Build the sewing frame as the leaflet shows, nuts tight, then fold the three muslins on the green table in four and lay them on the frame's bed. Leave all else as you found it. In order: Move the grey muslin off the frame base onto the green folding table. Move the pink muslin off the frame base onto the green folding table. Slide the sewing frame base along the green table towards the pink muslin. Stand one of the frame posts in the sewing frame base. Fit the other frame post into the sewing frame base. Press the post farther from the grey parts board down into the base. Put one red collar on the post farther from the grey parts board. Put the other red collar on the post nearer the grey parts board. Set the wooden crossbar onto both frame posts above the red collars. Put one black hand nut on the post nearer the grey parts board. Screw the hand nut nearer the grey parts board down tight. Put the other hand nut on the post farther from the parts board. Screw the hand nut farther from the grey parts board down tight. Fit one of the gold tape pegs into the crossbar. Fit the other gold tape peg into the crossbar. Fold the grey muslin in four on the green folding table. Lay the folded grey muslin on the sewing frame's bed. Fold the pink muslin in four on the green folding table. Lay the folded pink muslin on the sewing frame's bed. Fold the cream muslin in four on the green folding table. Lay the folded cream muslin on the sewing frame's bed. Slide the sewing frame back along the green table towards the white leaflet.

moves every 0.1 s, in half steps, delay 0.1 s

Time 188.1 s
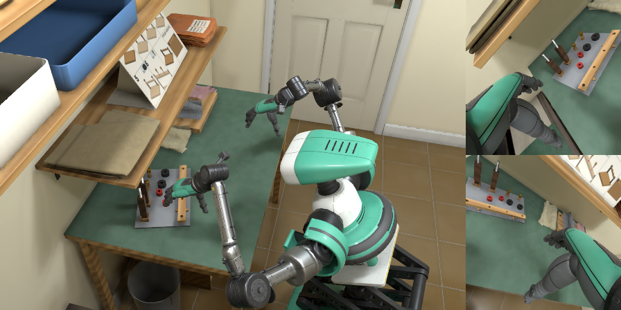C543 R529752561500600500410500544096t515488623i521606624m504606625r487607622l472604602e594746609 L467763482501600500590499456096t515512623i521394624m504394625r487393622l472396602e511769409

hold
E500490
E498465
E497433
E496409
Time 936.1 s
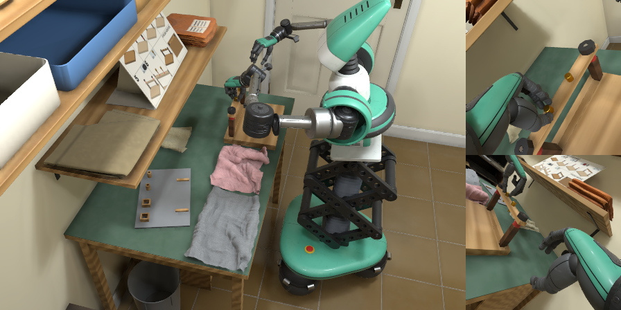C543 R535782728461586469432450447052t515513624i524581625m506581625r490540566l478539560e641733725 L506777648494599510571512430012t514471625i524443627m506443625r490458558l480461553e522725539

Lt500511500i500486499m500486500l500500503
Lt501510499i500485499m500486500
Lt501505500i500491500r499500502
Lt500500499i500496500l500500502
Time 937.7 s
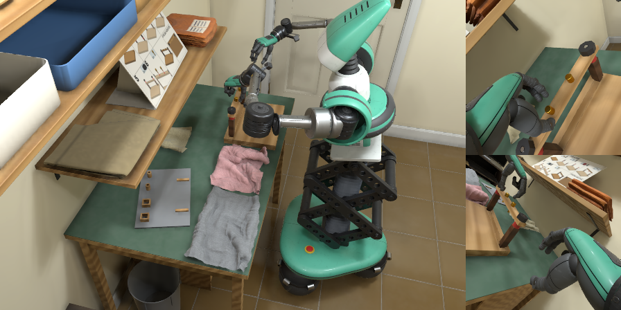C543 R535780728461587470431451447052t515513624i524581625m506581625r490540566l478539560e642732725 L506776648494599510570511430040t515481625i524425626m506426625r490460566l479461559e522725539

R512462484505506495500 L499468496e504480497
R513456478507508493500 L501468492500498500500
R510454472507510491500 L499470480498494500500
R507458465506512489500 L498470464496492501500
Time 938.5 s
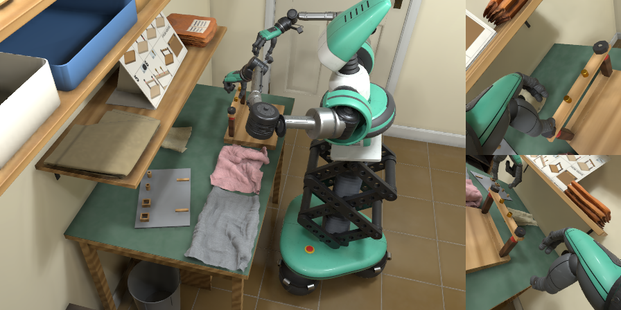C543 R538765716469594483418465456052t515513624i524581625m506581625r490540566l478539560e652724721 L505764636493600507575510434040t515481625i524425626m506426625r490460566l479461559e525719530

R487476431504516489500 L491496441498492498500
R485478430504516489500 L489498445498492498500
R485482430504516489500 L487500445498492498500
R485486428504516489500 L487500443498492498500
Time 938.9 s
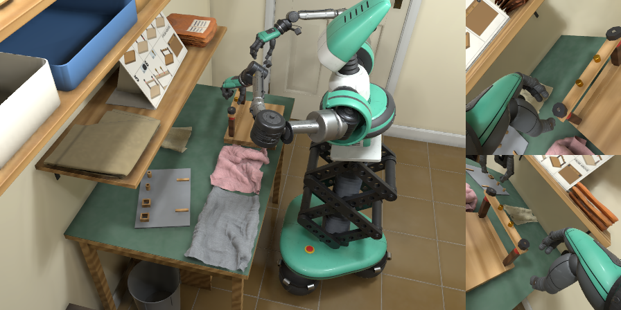C543 R535760702475596490410473464052t515513624i524581625m506581625r490540566l478539560e652720720 L503764623494600506578508439040t515481625i524425626m506426625r490460566l479461559e528719520

R483492430502516489500 L487500443498492498500
R481496434500514490500 L487500443498490498500
R480500436501512492500 L487500443498490498500e525502455
R478500439501512494500 L487500443500492498500e529502455
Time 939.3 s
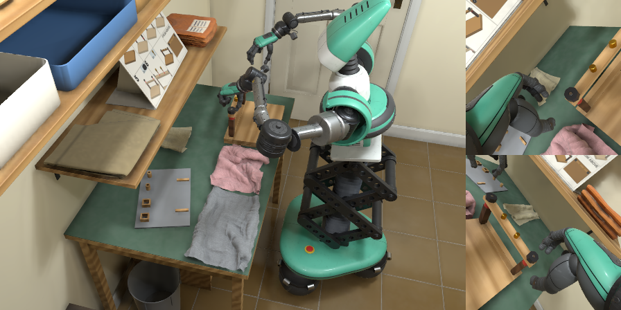C543 R532759688482598494405481473052t515513624i524581625m506581625r490540566l478539560e644721723 L500764611495600504582507444040t515481625i524425626m506426625r490460566l479461559e533721510

R476500439501512494500 L487500443500492498500
R475496441501512494500 L485498442498492498500
R474498439501512494500 L485500442498492498500
R472498438501512494500 L485500444498492498500
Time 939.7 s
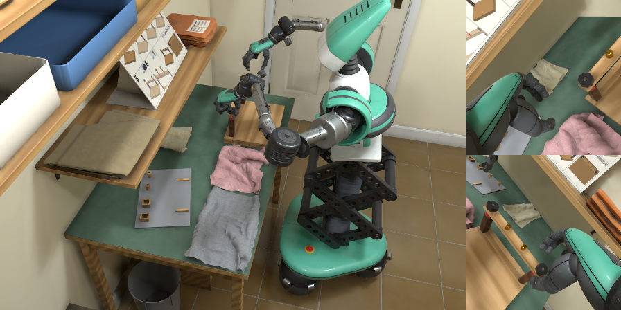C543 R527759676486599496403485482052t515513624i524581625m506581625r490540566l478539560e626741727 L497764599495600503586506449040t515481625i524425626m506426625r490460566l479461559e538722502

R472498436503512493500 L487500443500490498500
R472498438503510493500 L487498443500490498500
R474500437501510494500 L485500444500492498500
R474500437501510494500 L485502444498492498500
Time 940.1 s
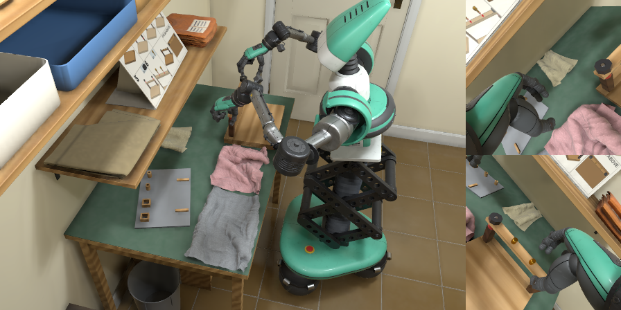C543 R521759663490600498401490490052t515513624i524581625m506581625r490540566l478539560e603753723 L494764588497600503589504454040t515481625i524425626m506426625r490460566l479461559e545725494

R474500439501510494500 L485502444498492500500
R474500439501510496500 L485504444500490500500
R476502439500510498500 L485506444500490500500
R476502439500508500500 L485508444500492500500
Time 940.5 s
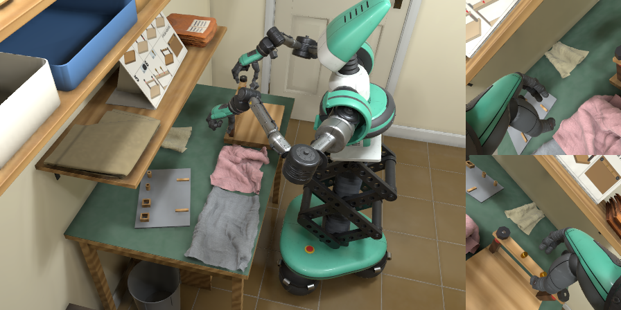C543 R515759651494600500400494497052t515513624i524581625m506581625r490540566l478539560e585755714 L491765576497600502592504460040t515481625i524425626m506426625r490460566l479461559e551727488

R476502439500508500500 L485510446500492500500
R474502439500508498500 L485512446500492500500
R474504439500508498500 L487512445500490500500
R474504439500508500500 L487512443500490500500
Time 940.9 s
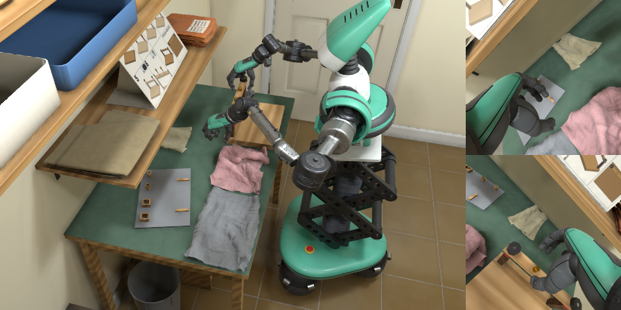C543 R510760638495600500400495503052t515513624i524581625m506581625r490540566l478539560e573755704 L487767564497600502594504465040t515481625i524425626m506426625r490460566l479461559e558730484

R477504443500508500500 L488512447498492500500
R479504447500508498500 L486512452498494500500
R483504454500508498500 L487512457500494500500
R484502460500506500500 L490510463500494500500
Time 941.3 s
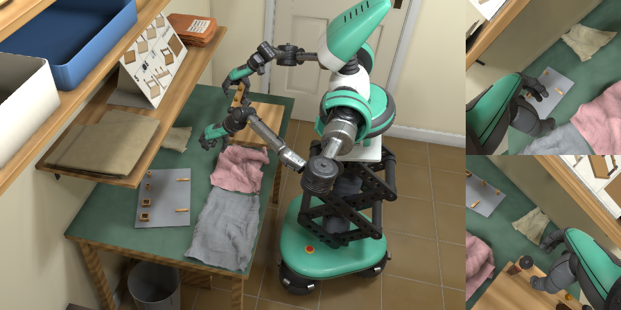C543 R505761626496600500400496509052t515513624i524581625m506581625r490540566l478539560e564754694 L485770554497600501595504471040t515481625i524425626m506426625r490460566l479461559e564732481

R487502470500504500500 L494508473500494500500
R492502477 L495504481
R496502486500502500500 L498502488
hold
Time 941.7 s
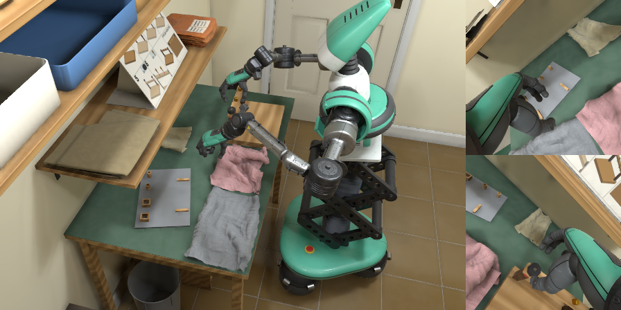C543 R503761620497600501401497512052t515513624i524581625m506581625r490540566l478539560e560753687 L483771548497600502596504474040t515481625i524425626m506426625r490460566l479461559e568733479

hold
L500500500
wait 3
B499504500
B497510500
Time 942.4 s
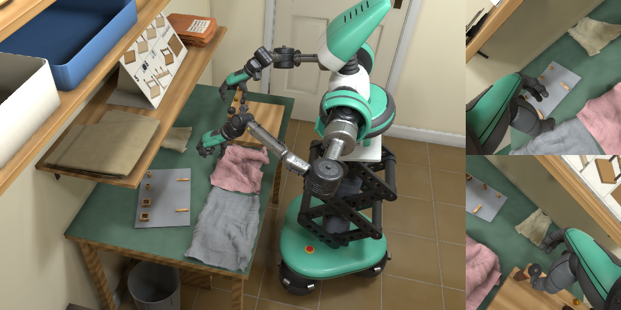C543 R503761620497600501401497512052t515513624i524581625m506581625r490540566l478539560e559753686 L483771548497600501596504474040t515481625i524425626m506426625r490460566l479461559e568733479

B495517500
B492523500
B490530501
B488536501
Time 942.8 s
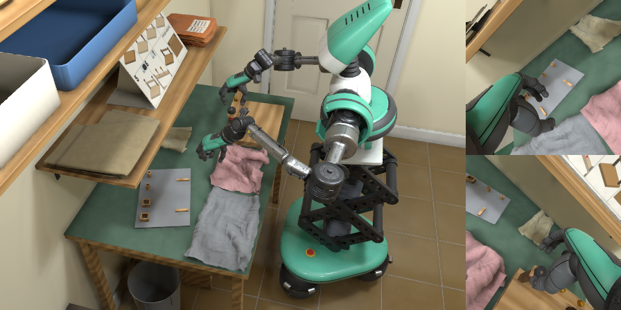C543 R503762614497600500401497512052t515513624i524581625m506581625r490540566l478539560e559753680 L483771542497600501596503474040t515481625i524425626m506426625r490460566l479461559e568733473

B487541500
B486544500
B485547500
B484550501
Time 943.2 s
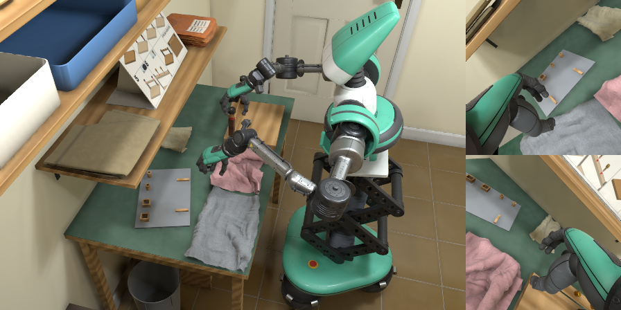C543 R504761597497600500401497512052t515513624i524581625m506581625r490540566l478539560e560753663 L484771524497600501596504474040t515481625i524425626m506426625r490460566l479461559e569733456

B484552500
B484552501
B484551501
B484549501
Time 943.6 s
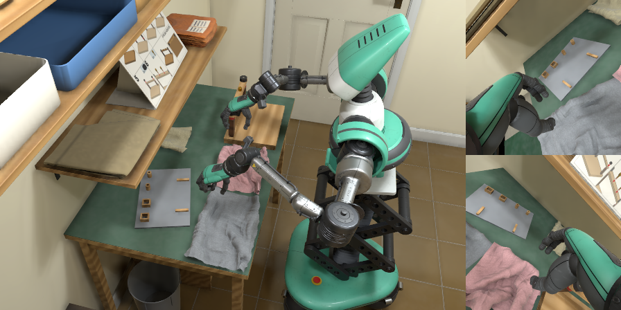C543 R505761574497600501401497512052t515513624i524581625m506581625r490540566l478539560e561753641 L486771502497600501596504474040t515481625i524425626m506426625r490460566l479461559e571733433

B485546500
B486542500
B488538500
B489533500
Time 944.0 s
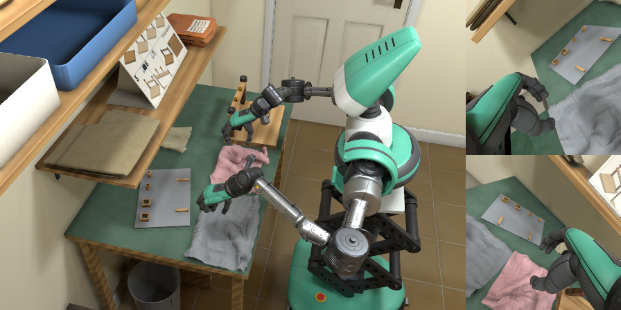C543 R506761554497600501401497512052t515513624i524581625m506581625r490540566l478539560e562753620 L487771481497600502597504474040t515481625i524425626m506426625r490460566l479461559e572733413

R498500502 B491527500
B493521501
B496514501
hold
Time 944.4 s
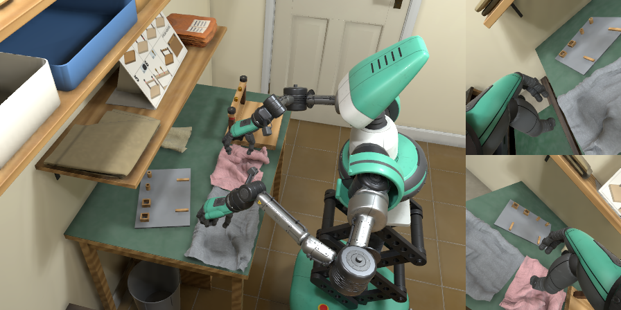C543 R507761541497600501401497512052t515513624i524581625m506581625r490540566l478539560e563753608 L488771468497600502597504474040t515481625i524425626m506426625r490460566l479461559e573733401

hold
hold
hold
hold
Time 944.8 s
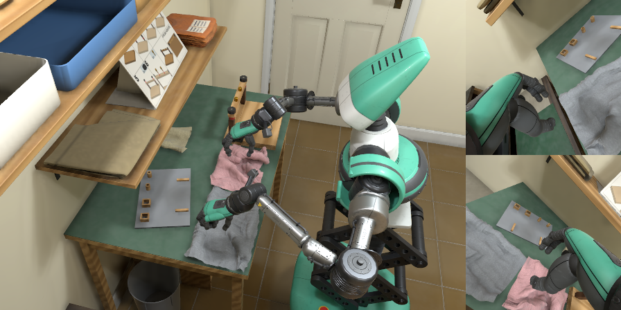C543 R507762540497600500401497512052t515513624i524581625m506581625r490540566l478539560e563753606 L488771468497600501597504474040t515481625i524425626m506426625r490460566l479461559e573733399

hold
hold
hold
hold
